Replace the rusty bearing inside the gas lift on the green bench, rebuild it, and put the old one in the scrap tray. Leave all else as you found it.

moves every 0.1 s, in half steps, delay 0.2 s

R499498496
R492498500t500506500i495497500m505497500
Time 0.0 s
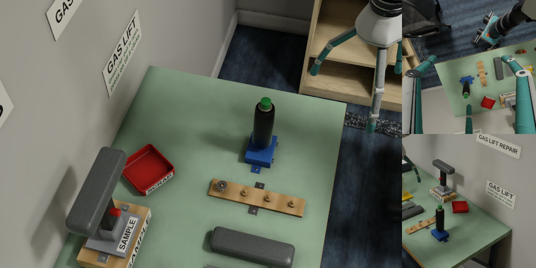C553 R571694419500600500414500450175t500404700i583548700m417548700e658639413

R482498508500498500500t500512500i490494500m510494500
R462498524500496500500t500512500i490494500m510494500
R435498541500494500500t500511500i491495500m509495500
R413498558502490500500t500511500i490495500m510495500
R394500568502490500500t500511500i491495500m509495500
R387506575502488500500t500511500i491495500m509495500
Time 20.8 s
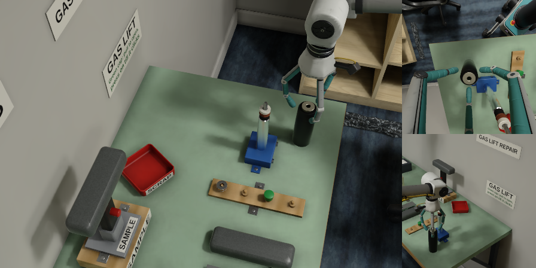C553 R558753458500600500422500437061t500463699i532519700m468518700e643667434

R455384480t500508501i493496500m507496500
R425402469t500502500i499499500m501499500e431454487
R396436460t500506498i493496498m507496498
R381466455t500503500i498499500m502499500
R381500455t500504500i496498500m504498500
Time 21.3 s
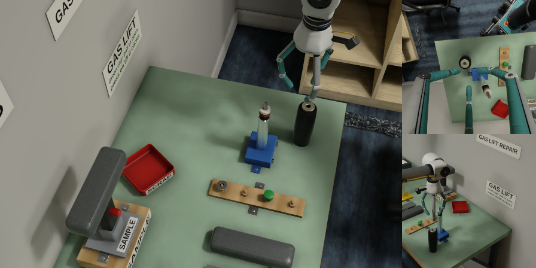C553 R548732454500600500422500437050t500468699i527516699m473516699e634657431

R394526460t500503501i497499501m503498501
R428548472t500503499i496497499m504497499
R463560483t500508498i490494497m510494497
R487556493t500502500i498499500m502499500
R499546496t500504499i495497499m505497499
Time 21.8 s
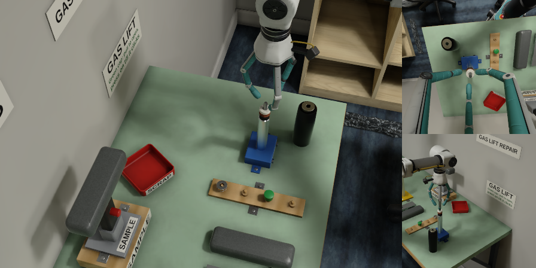C553 R530737448501600500422501437033t500476698i519511698m481511698e617659431

R498528498t500497501i505503502m495503502
hold
hold
Rt500501500i498499500m502499500
Rt500504500i496497500m504498500
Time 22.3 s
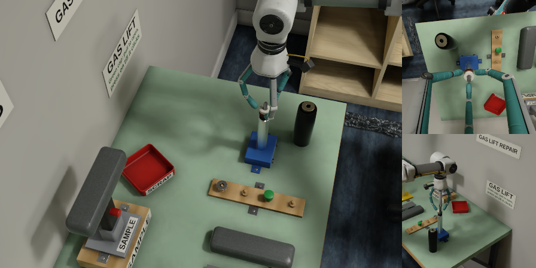C553 R530743448500600500422500437037t500475699i521512699m479512699e617661432

Rm504498500
Rt500504500i496498500m504498500
Rt500504500i496498500m504498500
Rt500504500i496498500m504498500
Rt500501500i498499499m502499499
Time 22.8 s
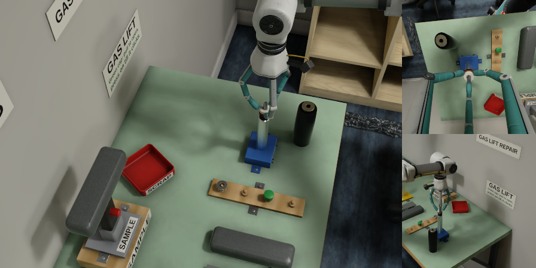C553 R530743448500600500422500437025t500481699i516509700m484509700e617661432

Rt500504498i492496497m507496497
Rt500509497i487493495m513492495
Rt500512496i484491494m515491494
Rt500511497
hold
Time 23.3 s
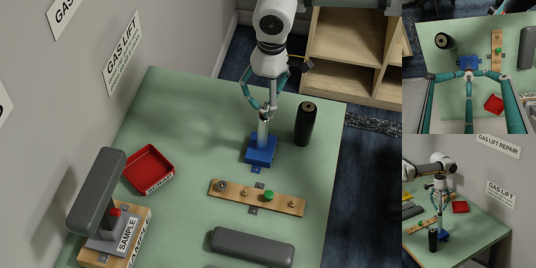C553 R530743448500600500422500437022t500482699i515508699m485508699e617661432

hold
R501486496
R501470496
R501446496
R497430493
R491428475
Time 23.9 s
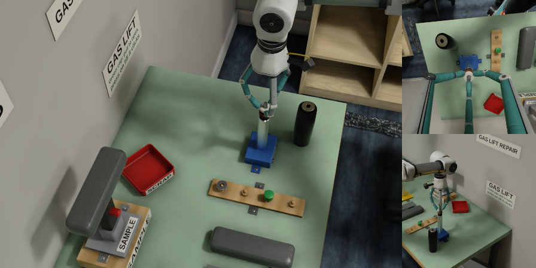C553 R530740447500600500422500437021t500482698i515508699m486508699e617660432

R482438451e488466481
R469462417
R461486391
R456516377
R456540377
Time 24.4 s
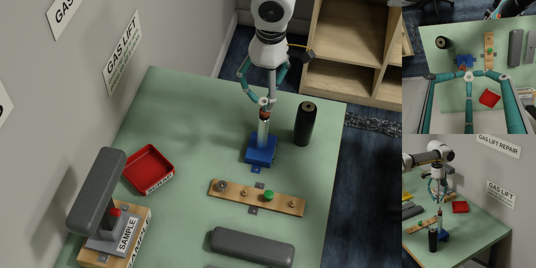C553 R526730438500600500422500437021t500482698i515508699m486508699e615654428

R461568391
R468590407
R477610431
R484624453
R492632474
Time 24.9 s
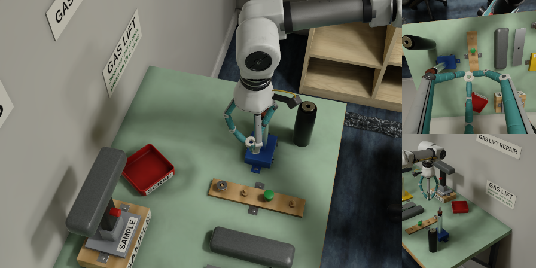C553 R519743417500600501422501437021t500482698i515508699m486508699e606655427

R497636487e471558518
R497630493
R501620496
R501594496
R501566496
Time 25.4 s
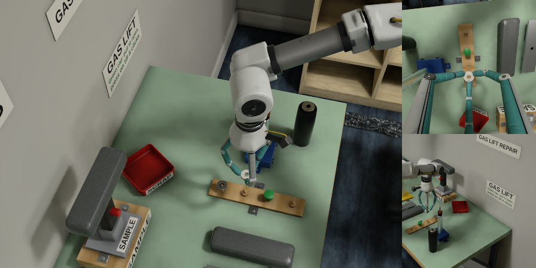C553 R518769414500600500422500437021t500482698i515508699m486508699e600666430

R499536496
hold
hold
hold
R500498498
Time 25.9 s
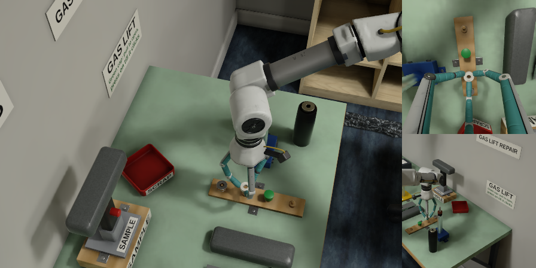C553 R518778414500600500422500437021t500482698i515508699m486508699e598670431

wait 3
R498504500
R498512500
R498522500
R500526500
R500526498
R500520498
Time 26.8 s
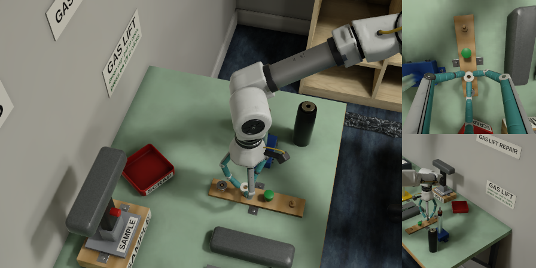C553 R517780415500600500422500437021t500482698i515508699m486508699e597672431

R500514498
hold
hold
hold
R498498498
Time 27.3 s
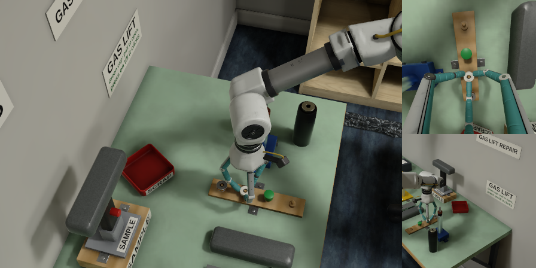C553 R518784415500600500422500437021t500482698i515508699m486508699e597673431

hold
Rt500505499i492496498m507495498
Rt500501500i499500500m500500501
Rt500499500i501500500m499501500
Rt500499500i501501500m499501500
Rt500498499i502501499m499501499
Rt500497500i502501500m498501500
Rt500497500i503501500m498501500
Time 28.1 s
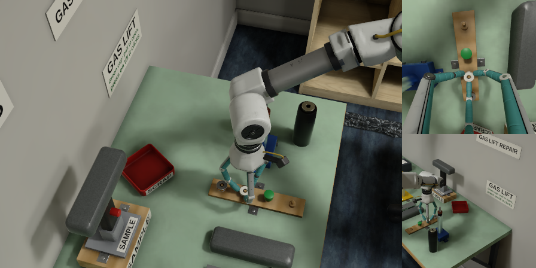C553 R518784415500600500422500437027t500480698i517510699m483510699e596673431

Ri503502500m497502500
Rt500498500i503502500m497501500
Rm498501500
Rt500499501
hold
Rm499500500
hold
R500496498
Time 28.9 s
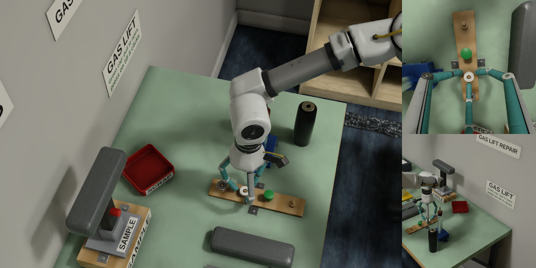C553 R518784415500600500422500437036t500476700i521512699m479512699e596673431

R500486498
R500468498
R498436498
R499406496
R499378496
R499364496
R502356500
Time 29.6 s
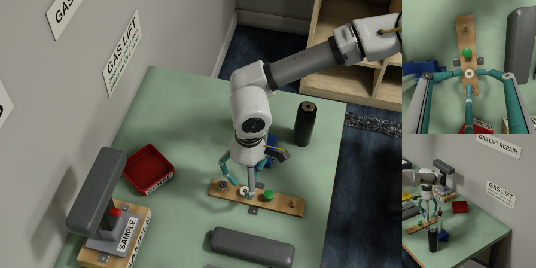C553 R518774415500600500422500437036t500476700i521512699m479512699e599667430

R504354509t500499500i501501500m499501500
R509358525
R517366543
R525384569e544466494
R536406594
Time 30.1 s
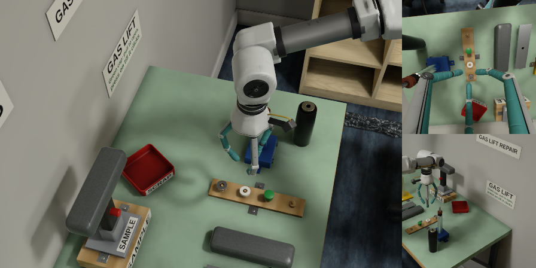C553 R518747417500600500422500437038t500475700i522513699m478513699e606656427

R542432612
R546460623
R544500614
R538534597
R525562563
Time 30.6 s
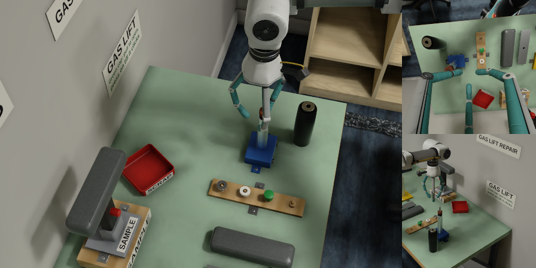C553 R526731437500600500422500437038t500475700i522513699m478513699e615655429

R511572531
R502564509
R500550498
R499528496
hold
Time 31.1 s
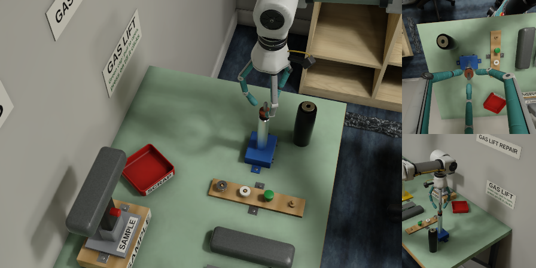C553 R530743448500600500422500437038t500475700i522513699m478513699e617661432

R498504498
Rt500503500i498499500m502499500
Rt500505500i496498500m504498500
Rt500505500
Rt500505500i497498500m504498500
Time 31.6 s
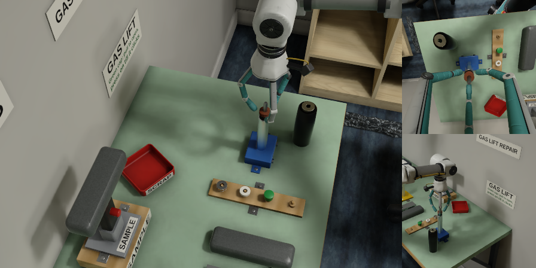C553 R530746448500600500422500437035t500477700i521512699m479512699e617662433

Rt500505500i497498500m504498500
Rt500505500i497498500m504498500
Rt500500499i497498500m504498500
Rt500506498i495497498m505497498
Rt500517494i482489493m518489493
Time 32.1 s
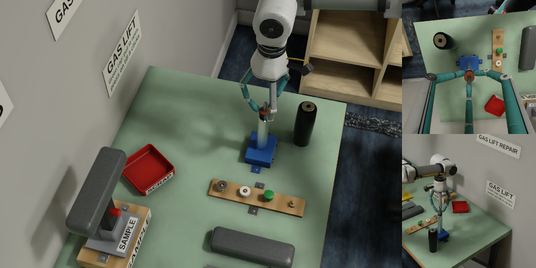C553 R530746448500600500422500437024t500482700i516510700m484509700e617662433

Rt500526491i471483487m528483487
Rm528484487
hold
Rt500524491i473482487m529484487
hold
hold
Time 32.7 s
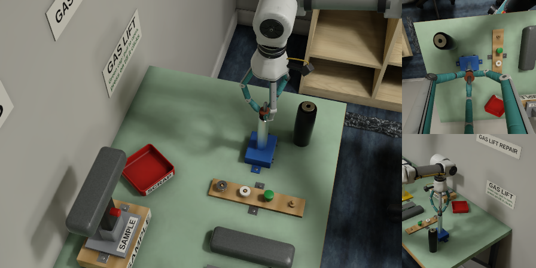C553 R530746448500600500422500437020t500485699i515510699m485508699e617662433

R499488496
R499480496
R499470496i472482487m529483486
R499460496t500527489i468480484m532481484
R499458496
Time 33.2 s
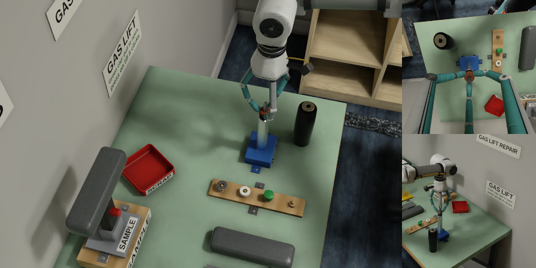C553 R530745448500600500422500437020t500485699i515509699m486509699e617662432

R499462496i467481484
R499466496m531480484
hold
hold
hold
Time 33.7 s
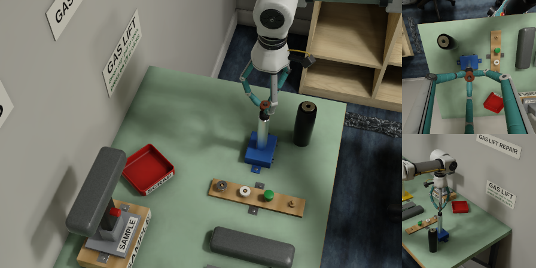C553 R530739448500600500422500437020t500485699i515509699m486509699e617660431

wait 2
R499484496t500524491i470483486m528481486
R499474496t500522492i473484487m526483487
R499460496t500520492i474485488m525484488
R493450494t500520493i475486489m524485489
R470448489502500502500t500519494i476486490m523485490e470482487
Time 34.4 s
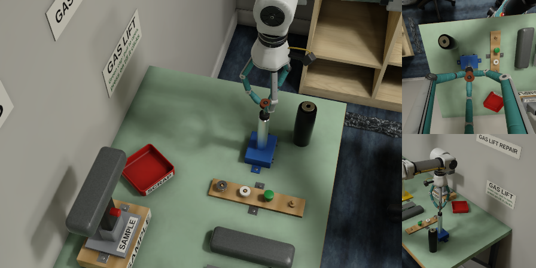C553 R530737448500600500422500437020t500485699i515509699m486509699e617658431

R438460484t500518494i477486490m522485490e447486482
R404472478503500505500
R379486471505500507500
R366494468505500507500t500517494i478487490
R360498466506500510500m521486490
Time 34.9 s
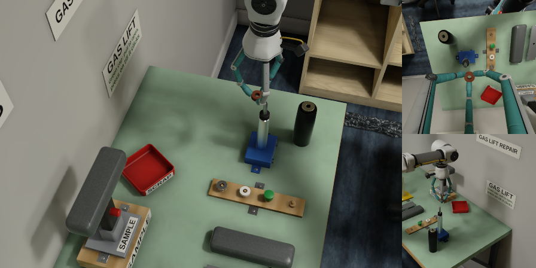C553 R520729446498600501422499437020t500485699i515509699m486509699e607656427

R358498466504500509500
R358498466506500510500i478487491
R360498466506500510500
R360502466506500510500
R362512467506500512500
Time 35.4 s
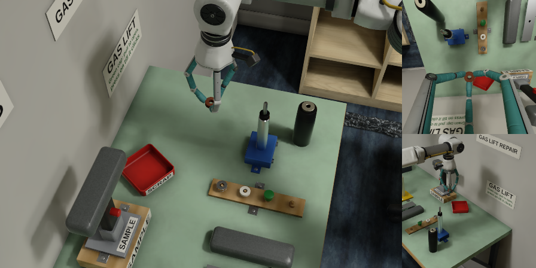C553 R492728440493600504422497437020t500484699i515509699m486509699e582660419

R366526468506500512500
R376550470506500512500
R389574473506500510500
R413600478
R436618484
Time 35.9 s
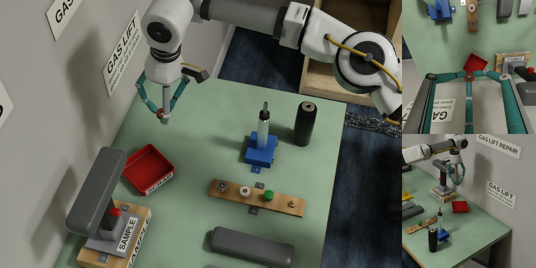C553 R465733435487599506422494437020t500484699i515509699m486509699e559673405

R461630489
R481636494
R493634494
R501626496
R503600497
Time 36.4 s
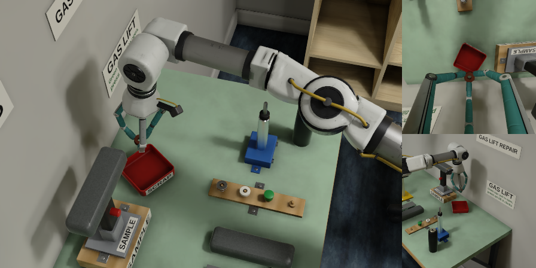C553 R454758433485599508423493437020t500484699i515509699m486509699e551689401

R503570497
R503538497
hold
Rt500516495i479486491
hold
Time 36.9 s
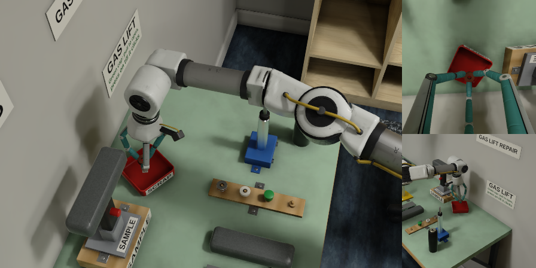C553 R454775432485598508423493437020t500484699i515509699m486508699e552696402

hold
hold
hold
R505498497
R507498497
hold
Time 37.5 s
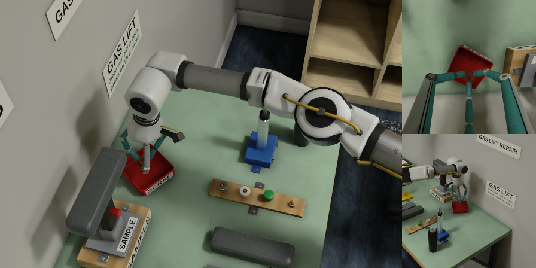C553 R454775432485598508423493437020t500484699i515508699m486508699e552696402

hold
hold
hold
R501506496
R500516498
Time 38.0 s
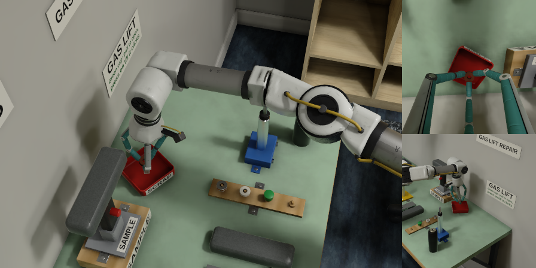C553 R454775433485598508423493437020t500484699i515508699m486508699e552696403

R500534498
R500546498
R502548498
R502540498
R502530498
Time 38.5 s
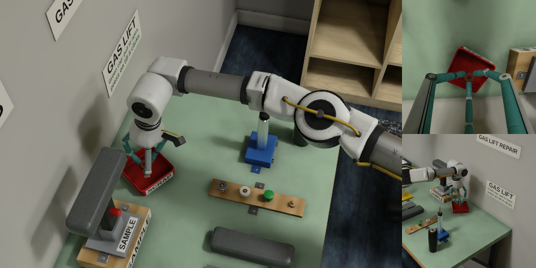C553 R454781433485598508423493437020t500484699i515508699m486508699e552700402

R503522497i478488490m520487491
R501514496
hold
hold
R503498497
